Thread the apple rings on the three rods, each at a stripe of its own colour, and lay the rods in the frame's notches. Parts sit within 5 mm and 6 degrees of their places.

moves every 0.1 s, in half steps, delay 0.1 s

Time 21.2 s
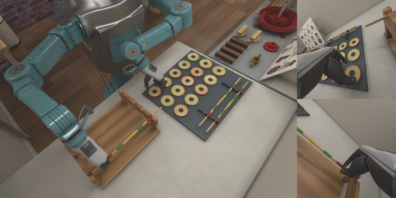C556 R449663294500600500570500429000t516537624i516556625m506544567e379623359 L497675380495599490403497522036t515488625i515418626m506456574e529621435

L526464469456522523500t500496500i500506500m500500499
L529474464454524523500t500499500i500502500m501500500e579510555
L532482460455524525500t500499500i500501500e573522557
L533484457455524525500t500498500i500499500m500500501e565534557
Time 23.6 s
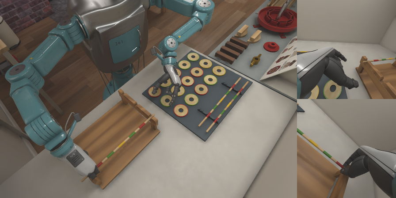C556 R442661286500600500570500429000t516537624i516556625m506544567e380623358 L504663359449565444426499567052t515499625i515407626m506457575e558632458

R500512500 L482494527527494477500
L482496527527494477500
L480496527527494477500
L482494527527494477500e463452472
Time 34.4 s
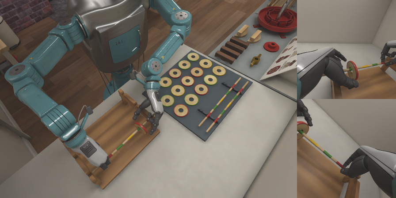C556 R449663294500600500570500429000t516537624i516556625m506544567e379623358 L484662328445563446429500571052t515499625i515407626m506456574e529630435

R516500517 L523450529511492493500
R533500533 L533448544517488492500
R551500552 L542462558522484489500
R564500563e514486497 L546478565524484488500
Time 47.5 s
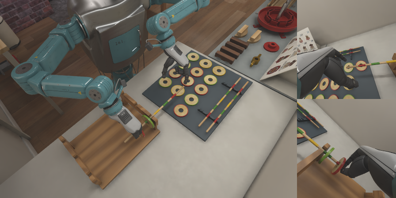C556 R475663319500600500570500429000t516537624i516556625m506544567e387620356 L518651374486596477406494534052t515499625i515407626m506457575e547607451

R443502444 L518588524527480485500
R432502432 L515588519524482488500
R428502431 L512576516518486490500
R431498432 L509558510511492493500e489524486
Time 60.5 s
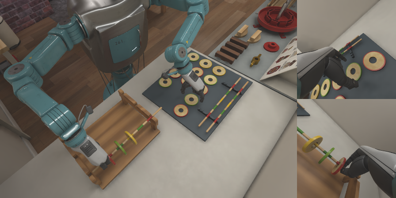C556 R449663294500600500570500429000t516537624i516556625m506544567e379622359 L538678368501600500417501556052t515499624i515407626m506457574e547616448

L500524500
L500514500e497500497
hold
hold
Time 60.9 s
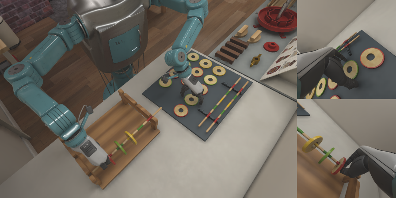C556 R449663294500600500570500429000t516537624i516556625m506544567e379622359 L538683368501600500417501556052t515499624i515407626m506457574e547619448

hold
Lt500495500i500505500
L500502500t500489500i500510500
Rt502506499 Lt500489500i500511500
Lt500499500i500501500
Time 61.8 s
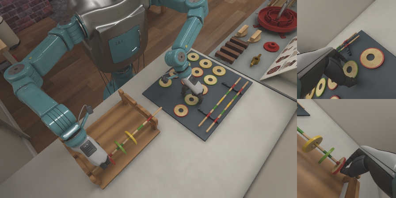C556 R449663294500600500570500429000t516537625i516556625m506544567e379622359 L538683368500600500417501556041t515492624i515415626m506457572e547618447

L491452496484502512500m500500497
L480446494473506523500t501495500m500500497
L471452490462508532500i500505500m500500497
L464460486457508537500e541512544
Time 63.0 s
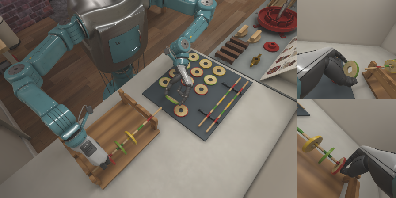C556 R449663294500600500570500429000t516537625i516556625m506544567e379622359 L514663356442555440428498569040t515491625i515416626m506457567e562636464

L471510474483502514500e480550486
L487506487491502506500e490522492
Rt500505498 Le498506499
hold
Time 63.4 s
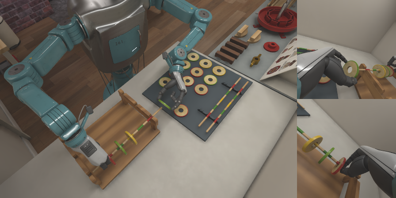C556 R449663294500600500570500429000t516537625i516556625m506544567e379623359 L507663351435539435430500571040t515491625i515416626m506457567e558647462

hold
hold
hold
hold
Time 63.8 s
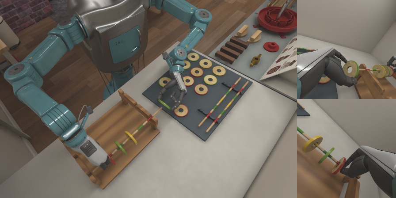C556 R449663294500600500570500429000t516537624i516556625m506544567e379623359 L508663351435539435430500571040t515491625i515416626m506457567e558647462

hold
hold
L487500489495500505500
R500500498 L476502477490500511500
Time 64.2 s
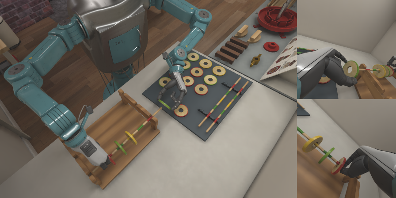C556 R449663294500600500570500429000t516537624i516556625m506544567e379623359 L508663351435539435430500571040t515491625i515416626m506457567e558647462

L471504472489500513500
L473502473488498511500t499495500m500499499
L478494478
R500494500 L484486485
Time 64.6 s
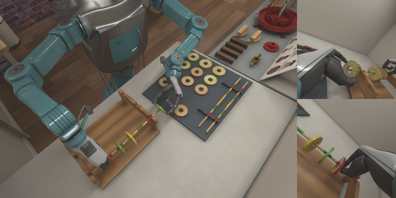C556 R449663294500600500570500429000t516537624i516556625m506544567e379623359 L502663346432529433430500571040t515491625i515416626m506456566e552655459

R500482500 L490474492e499478488
R500468502 L495466495e504468489
R500456502 L494456493503500497500
R500452500 L489450490506502492500
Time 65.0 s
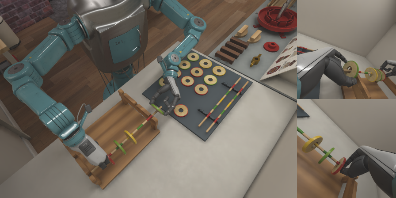C556 R449659294500600500570500429000t516537624i516556625m506544567e379621359 L500658343432528432429500571041t514491624i515416626m506456566e551652456

R500464500 L478460478513500487500
R500482500502500500500 L465478467519500483500
L452490454515500484500e450440444
R500502500 L446500447510500489500t502495500
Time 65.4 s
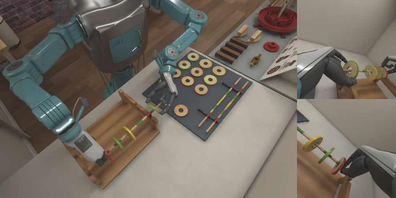C556 R449652294500600500570500429000t516537624i516556625m506544567e381619358 L495651339435539435429500571040t514491624i515416626m506456566e548639449

R500518500 L452516454508500492500
R498536500 L465534465506500492500
R500548500 L478546478508500492500
R500550500 L485548487510500489500
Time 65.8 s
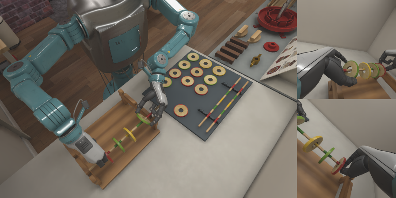C556 R449656294500600500570500429000t516537624i516556625m506544567e380620358 L486654330438548438430500571041t515491625i515416626m506456566e536635439

R500532500 L489534490515498484500e469482481
R500514500 L492518492518498481500e469466481
L495506495513500487500e479474489
hold
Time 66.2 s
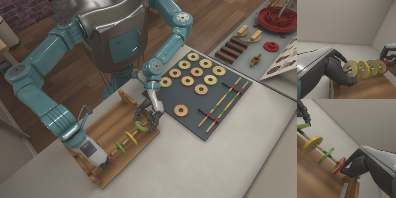C556 R449663294500600500570500429000t516537624i516556625m506544567e379623358 L483662327444560444429500571041t516491625i515416626m506456566e529632435

hold
hold
hold
hold
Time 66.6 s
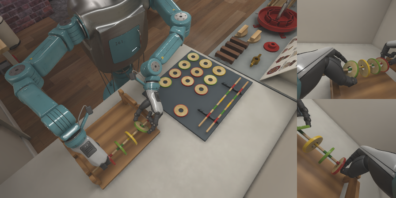C556 R449663294500600500570500429000t516537624i516556625m506544567e379623358 L483663327445563445430500571041t516491625i515416626m506456566e528631435

hold
hold
hold
Lt499495500
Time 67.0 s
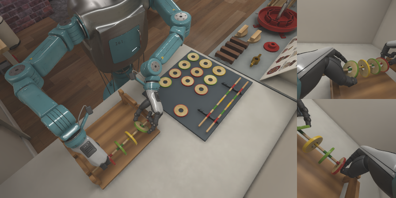C556 R449663294500600500570500429000t516537624i516556625m506544567e379623358 L483663327445563445430500571041t516491625i515416626m506456566e528631435

Lt499496500i500504500
Lt500499500i500501500
Lt501501500i500499500
Lt501501500i500499500
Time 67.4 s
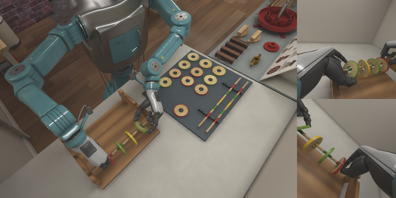C556 R449663294500600500570500429000t516537624i516556625m506544567e379623358 L483663327445563445430500571041t515491625i515416626m506456566e528631435

Lt500502500i500498500
Lt500503500i500497500
Lt500506500i500493500m500501503
Lm500501505
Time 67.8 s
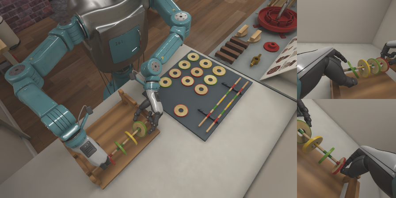C556 R449663294500600500570500429000t516537624i516556625m506544567e379623358 L483663327445563445430500571044t515494625i515413626m506456566e528631435

Lt500504500m500500506
Lm500500505
hold
Lm500500502
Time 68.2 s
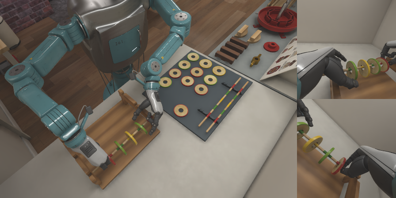C556 R449663294500600500570500429000t516537624i516556625m506544567e379623358 L483663327445563445430500571052t515499625i515408626m506456572e528631435

L502496501
L508478508504498499500
R500500502 L515458519507496496500
R509500510 L525446537511492493500
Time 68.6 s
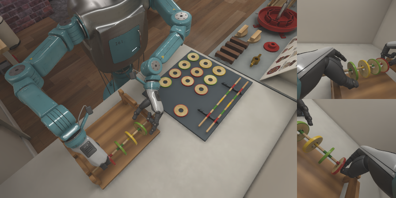C556 R449663294500600500570500429000t516537624i516556625m506544567e379623358 L484661328445563445429499570052t515499625i515408626m506456574e529630435

R522500522e498492500 L534446556518486490500e535440525
R530498530 L541458577524482488500e537438526
R532496531 L543474593527480485500e538442532
R529500528 L544488599531480484500e535446533
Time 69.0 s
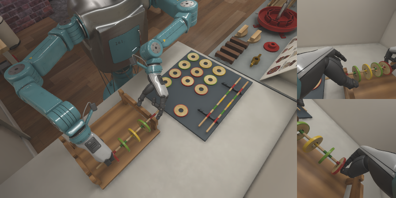C556 R453663298500600500570500429000t516537624i516556625m506544567e379622358 L491651339455573449423496563052t515499625i515408626m506456574e536619439

R524500523 L542496599531480484500
R514500515 L541514597531480484500
R508500506 L541530595529478485500
R503500503 L543542595529478485500
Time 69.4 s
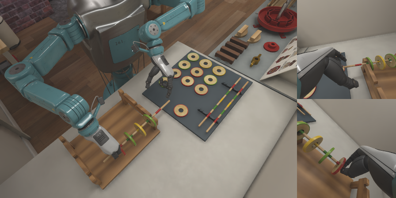C556 R458663302500600500570500429000t516537624i516556625m506544567e380622358 L500650360470587460414494550052t515499625i515408626m506456574e543610446

R500500500 L543544593530480487500e517488519
R497500497 L541544593530480487500
R492500492 L541544593529480485500
R484500485 L543546593529480485500e516496517
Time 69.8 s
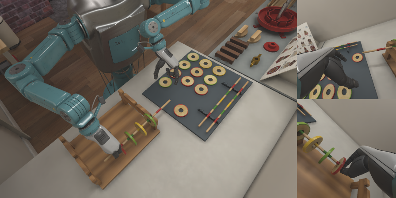C556 R458663303500600500570500429000t516537624i516556625m506544567e380622358 L510659381485596475407494535052t515499625i515408626m506456574e548608451

R478500478 L542546591529480485500e508478517
R473498473 L539548585526482488500e504474516
R471498472 L534550576522486491500e503480514
R473500473 L526546560515490494500e506498509
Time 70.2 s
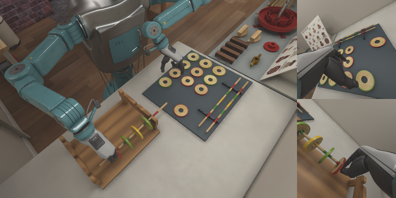C556 R454663298500600500570500429000t516537624i516556625m506544567e379622358 L519669401497600492402499521052t515499625i515408626m506456574e550605454

R478500476 L518538541509494496500e507508504
R487500487 L509522520
R495498495498500500500
hold
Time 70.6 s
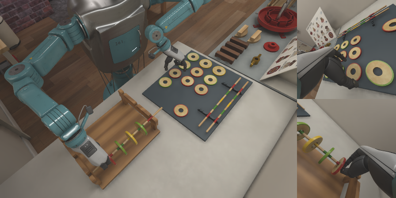C556 R450663294500600501570500429000t516537624i516556625m506544567e379623358 L523677410500600500401500516052t515499625i515408626m506456574e552605456

hold
hold
hold
L500500500
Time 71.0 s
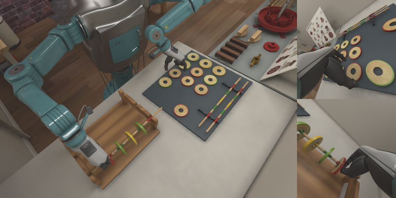C556 R449663294500600500570500429000t516537624i516556625m506544567e379623359 L523677410500600500401500516052t515499625i515408626m506456574e552605456

R500500500
hold
hold
hold
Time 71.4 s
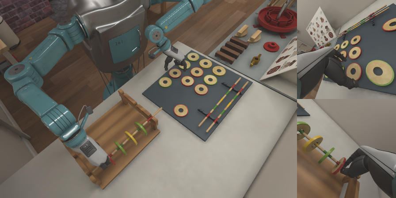C556 R449663294500600500570500429000t516537624i516556625m506544567e379623359 L523677410500600500401500516052t515499625i515408626m506456574e552605456

L500512500
L500524500
L500528500
L500526500
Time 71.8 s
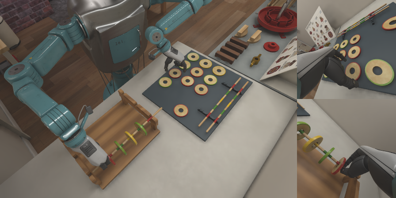C556 R449663294500600500570500429000t516537624i516556625m506544567e379623359 L523679410500600500401500516052t515499625i515408626m506456574e552607455

L500516500
hold
hold
Lt500498500i500502500
Lt500492500i500508500
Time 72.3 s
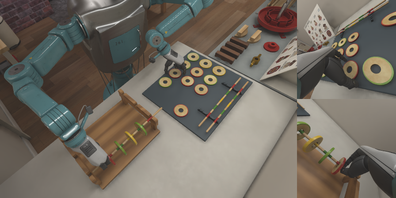C556 R449663294500600500570500429000t516537624i516556625m506544567e379623359 L523683410500600500401500516052t515499625i515408626m506456574e552609455

Lt500489500i500511500
Lt499489500i500510500
Lt500499500i501501500
Lt500497500i501503500m500500497
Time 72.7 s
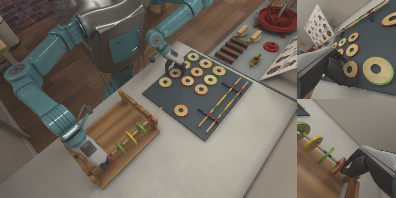C556 R449663294500600500570500429000t516537624i516556625m506544567e379623359 L523683410500600500401500516042t515492625i515415625m506456574e552609455

L500498500
L499482496496500501500t500495500i500505500m500500497
L497464488493504504500i500505500m500500497
L496456474482510510500t501495500m500500497
